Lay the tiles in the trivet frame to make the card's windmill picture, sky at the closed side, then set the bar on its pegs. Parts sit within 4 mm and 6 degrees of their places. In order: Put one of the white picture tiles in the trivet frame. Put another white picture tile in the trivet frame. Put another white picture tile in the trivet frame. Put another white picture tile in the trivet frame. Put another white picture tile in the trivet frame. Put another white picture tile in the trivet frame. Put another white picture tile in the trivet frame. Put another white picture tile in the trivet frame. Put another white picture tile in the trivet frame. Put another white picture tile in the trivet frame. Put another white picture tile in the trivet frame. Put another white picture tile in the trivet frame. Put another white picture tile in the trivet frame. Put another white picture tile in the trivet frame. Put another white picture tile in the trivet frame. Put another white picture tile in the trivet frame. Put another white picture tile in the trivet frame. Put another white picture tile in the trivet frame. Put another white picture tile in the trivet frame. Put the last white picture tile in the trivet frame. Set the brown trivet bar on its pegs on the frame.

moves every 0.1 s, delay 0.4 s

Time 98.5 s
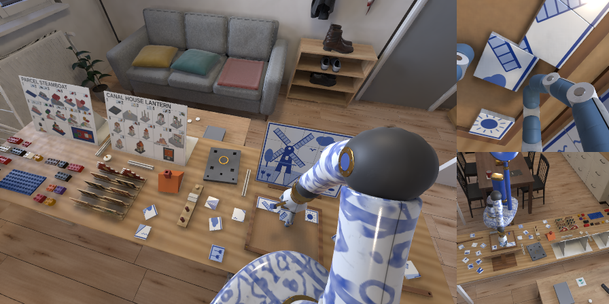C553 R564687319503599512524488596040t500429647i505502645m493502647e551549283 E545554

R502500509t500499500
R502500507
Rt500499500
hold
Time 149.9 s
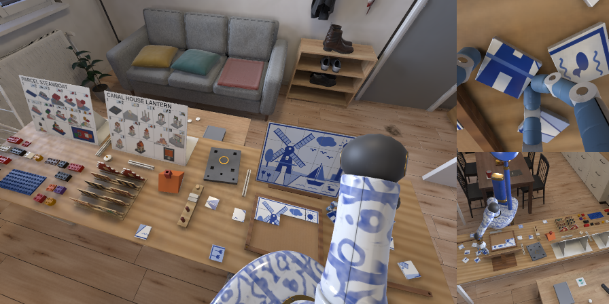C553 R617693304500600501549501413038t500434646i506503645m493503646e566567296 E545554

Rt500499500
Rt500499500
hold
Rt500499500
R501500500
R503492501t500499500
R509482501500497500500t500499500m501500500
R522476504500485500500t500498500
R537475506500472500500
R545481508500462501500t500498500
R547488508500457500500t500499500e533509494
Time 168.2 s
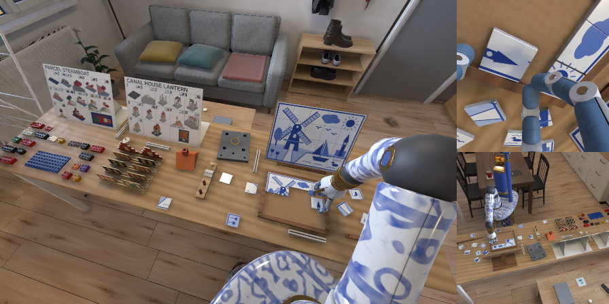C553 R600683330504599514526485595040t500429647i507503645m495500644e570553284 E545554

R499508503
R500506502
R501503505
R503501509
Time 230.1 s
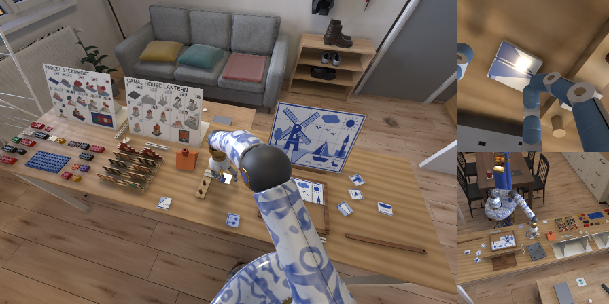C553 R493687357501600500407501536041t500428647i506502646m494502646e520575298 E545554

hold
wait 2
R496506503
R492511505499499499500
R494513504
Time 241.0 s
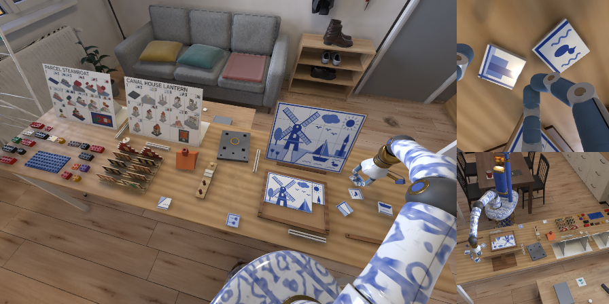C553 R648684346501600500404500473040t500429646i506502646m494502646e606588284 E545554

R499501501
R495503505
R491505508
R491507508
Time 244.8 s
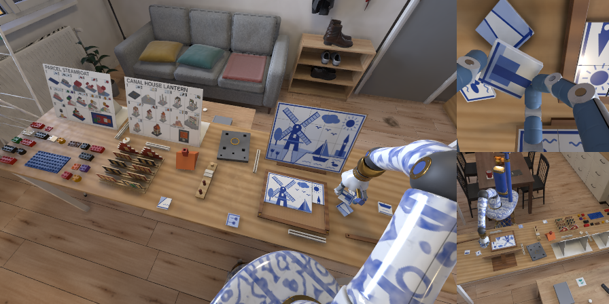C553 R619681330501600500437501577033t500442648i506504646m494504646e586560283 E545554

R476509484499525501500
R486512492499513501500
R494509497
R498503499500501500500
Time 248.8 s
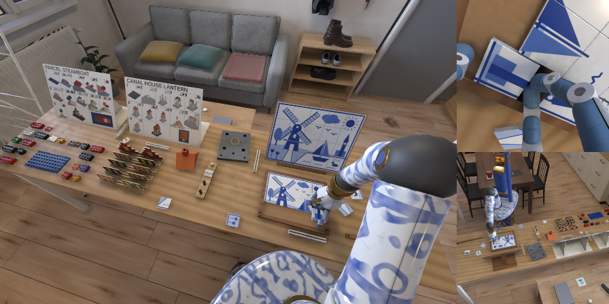C553 R596689318501600504526496596040t500429647i506502646m494502646e573554283 E545554

R503499513
R502500512
R502500510501500500500
R501500506
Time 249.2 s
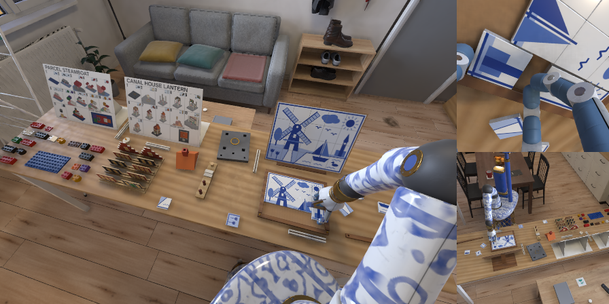C553 R597686321504599514526486596040t500429647i506502646m494502646e575552280 E545554

R501500503
hold
Rt500499500
hold
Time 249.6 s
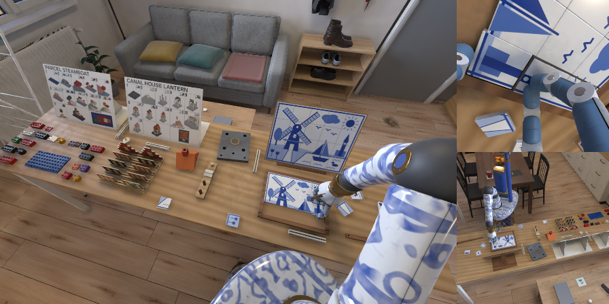C553 R599686326504599514526485595040t500429647i506502646m494502646e574554282 E545554

hold
R499499497t500501500
R497497494t500502500
R493491494
R485485496500502500500
R467487495499511500500
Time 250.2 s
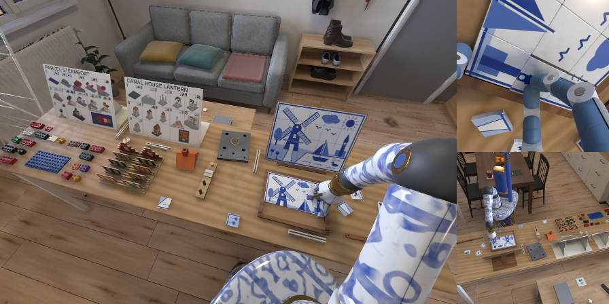C553 R599686326504599514526485595042t500427647i506502646m494502646e574554283 E545554

R449492492497521501500
R438496491497529501500e435494504
R434499490497535502500e431498501
R433499490497539503500
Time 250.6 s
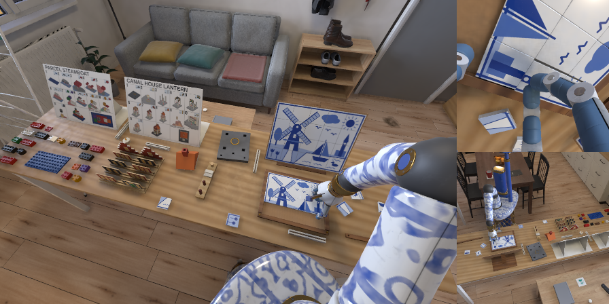C553 R595683324504599515527485595040t500429647i506502646m494502646e571550280 E545554

R433500490497540504500
R433500491497541504500
R433501490498541504500
R433502490499540504500
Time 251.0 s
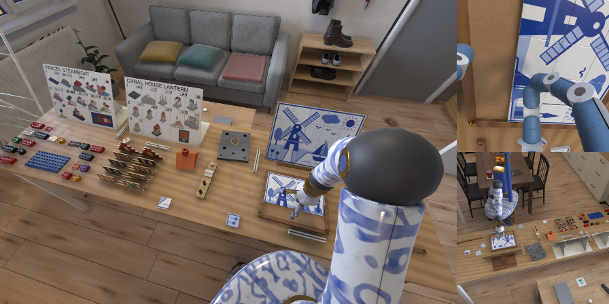C553 R571680321507599509562489577040t500429647i506502646m494502646e547547281 E545554

R435502490499537505500
R441505490500530504500
R451508492500523503500
R466511494500515503500
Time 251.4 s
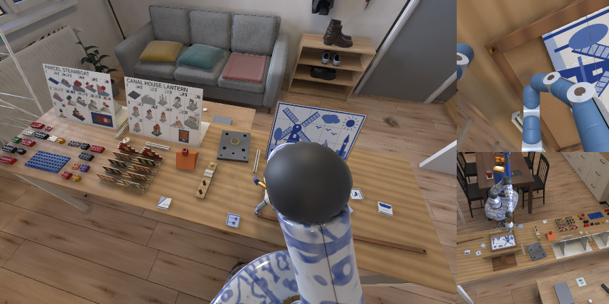C553 R543680316505600502596495528040t500429647i506502646m494502646e522549276 E545554

R481513497500507502500
R493509499
hold
R500500500
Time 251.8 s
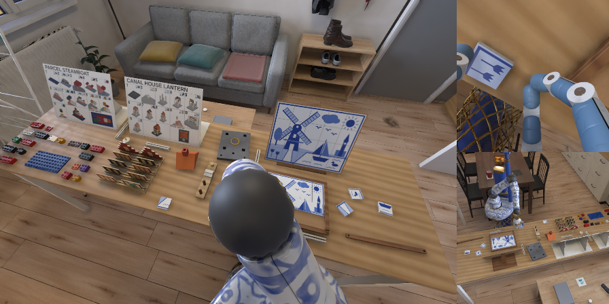C553 R518683313500600500599500483040t500429647i506502646m494502646e507552269 E545554

hold
R501500499500501500500
R502501494
R503503488
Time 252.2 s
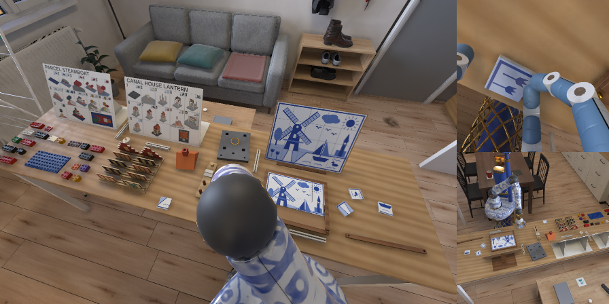C553 R513686312499600500597501477040t500429647i506502646m494502646e504555270 E545554

R504504487
R504504488
R503504491e500500499
R502504493e499501500
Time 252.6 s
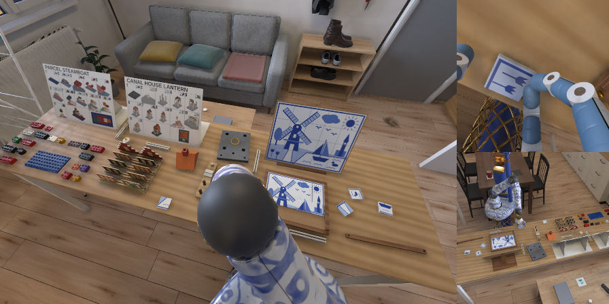C553 R513687310499600500597501476040t500429647i506502646m494502646e505554270 E545554

R501507496
R500509499
R500508500
R500504500
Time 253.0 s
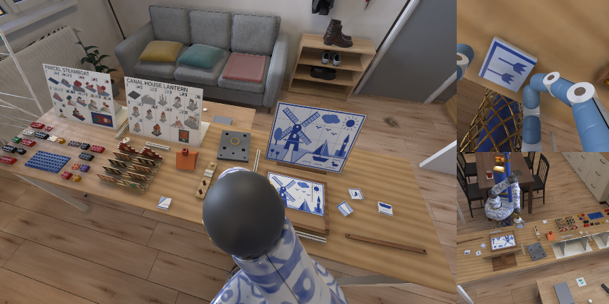C553 R514688306499600500597501476040t500429647i506502646m494502646e506553270 E545554

R500502500
hold
hold
hold
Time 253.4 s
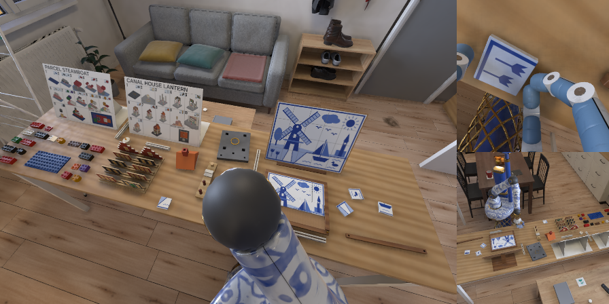C553 R515692305499600500597501476040t500429647i506502646m494502646e506555272 E545554

Rt500507501
hold
Rt500507501
Rt500507501
Rt500507501
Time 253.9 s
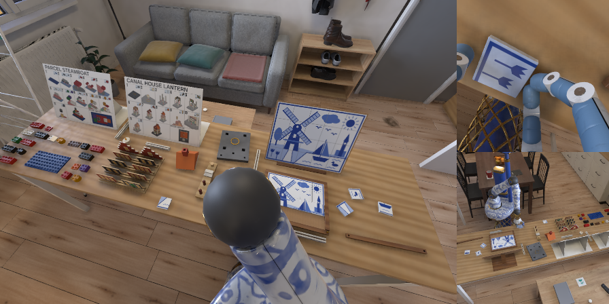C553 R514692305499600500597501476040t500429647i506502646m494502646e506555273 E545554

Rt500507501
Rt500507500
Rt500507500
hold
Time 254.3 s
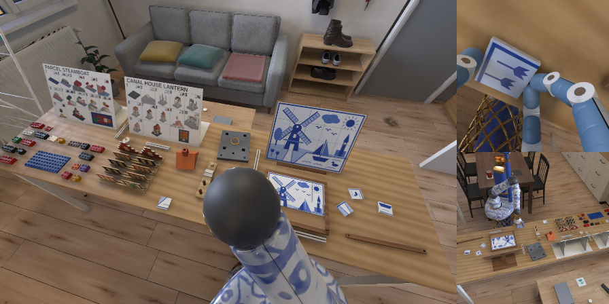C553 R514692305499600500597501476033t500439648i506502646m494502646e506555273 E545554

hold
R503491501
R507482502500497500500
R514477504500484500500
R521478507500469500500
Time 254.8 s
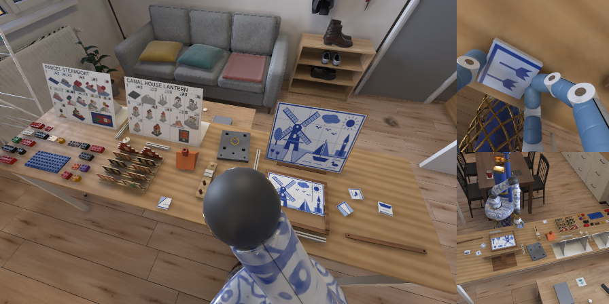C553 R514692305499600500597501476033t500441648i506503646m494503646e506555273 E545554

R525483509500460500500
R527488509500457500500
R526494509500456499500
R526497509500456499500
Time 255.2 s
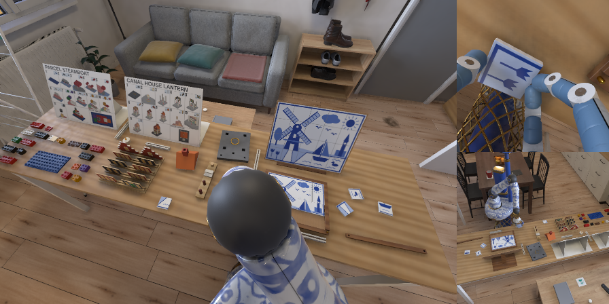C553 R518686306499600500599501486033t500441648i506504646m494504646e509551270 E545554

R526500509500457500500
R527502509500458500500e525500513
R526504508500462500500e522502513
R523506508500469500500
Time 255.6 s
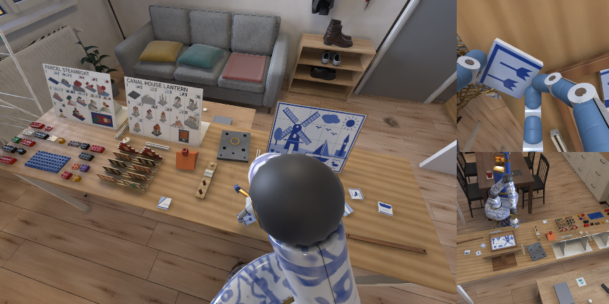C553 R530680310499600499585501553033t500441648i506504646m494504646e523546273 E545554

R517509508500480500500
R511511507500489500500
R505507504
R501503501500499500500
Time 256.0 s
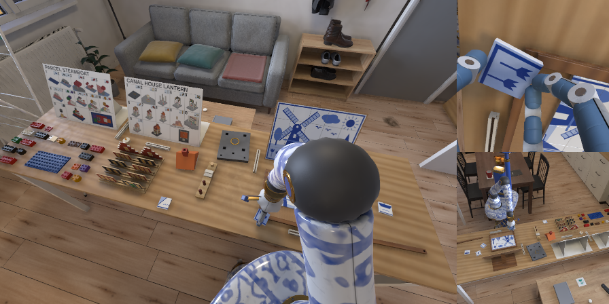C553 R541682314499600499541501591033t500441648i506504646m494504646e534547279 E545554

hold
hold
hold
R502500502501500500500
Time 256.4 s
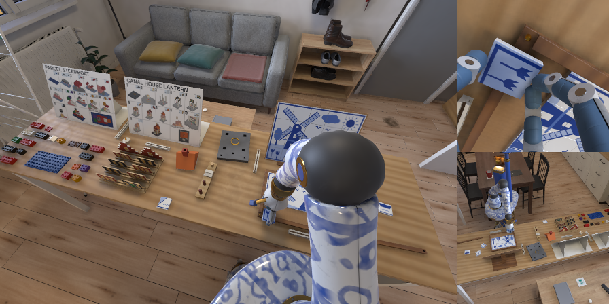C553 R545685316499600499527502596033t500441648i506504646m494504646e536549282 E545554

R503502504
R503504506
R502505506501500499500
R500505504
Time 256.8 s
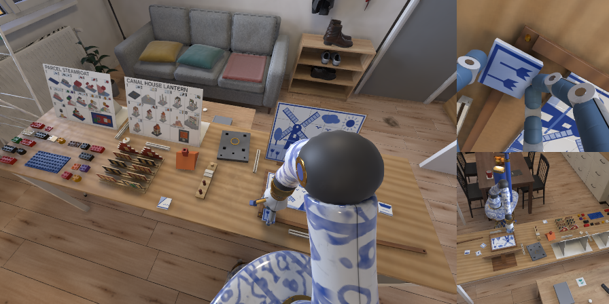C553 R545686316499600499527501596033t500441648i506504646m494504646e536549283 E545554

R499504502
R498503502
R497503501
R498502500
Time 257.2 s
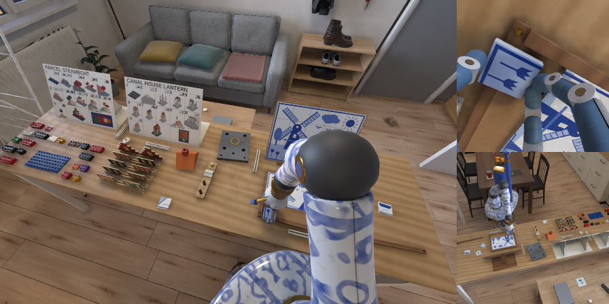C553 R546688319500600500527500596033t500441648i506504646m494504646e537551285 E545554

R500502500
hold
hold
Rt500495499
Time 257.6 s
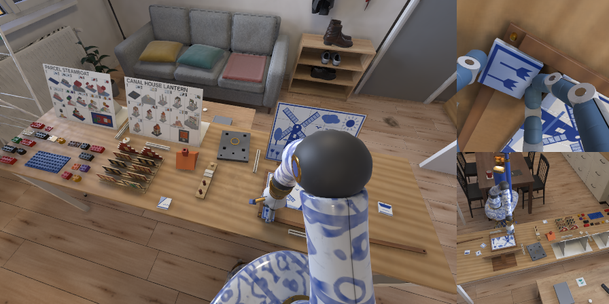C553 R545689319500600500527500596033t500441648i506504646m494504646e536552286 E545554

Rt500494499
Rt500494499
Rt500494499
hold
hold
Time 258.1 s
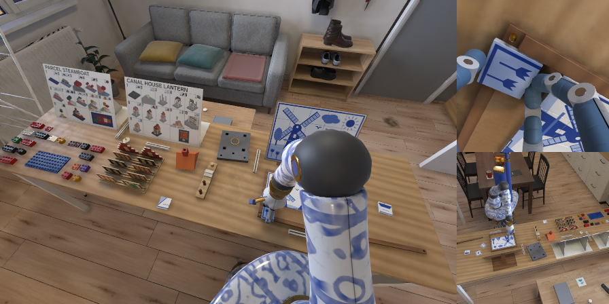C553 R545689319500600500527500596034t500439647i506503646m494503646e536553286 E545554

hold
Rt500499500
hold
hold
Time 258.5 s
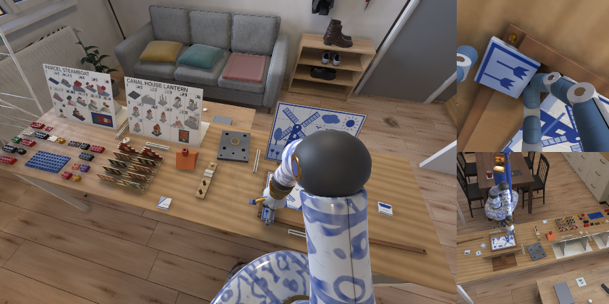C553 R545689319500600500527500596038t500432646i506502646m494502646e536553286 E545554

R500496499504500499500
R501493499508500498500t500499500
R501492501510500497500
R502493506509500498500
R503495510505500499500t500499500
R504498512
R503500513
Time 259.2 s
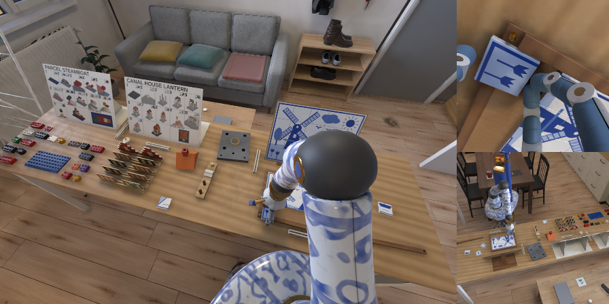C553 R545688319502600506527494596039t500431646i506502646m494502646e537551284 E545554

R502500513
R502500510
R501500506t500500501
hold
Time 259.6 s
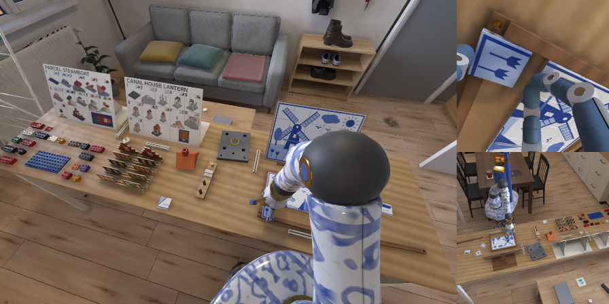C553 R546686323504599514527485595040t500429646i506502646m494502646e537549282 E545554

hold
Rt500500501
Rt500499500
Rt500500499
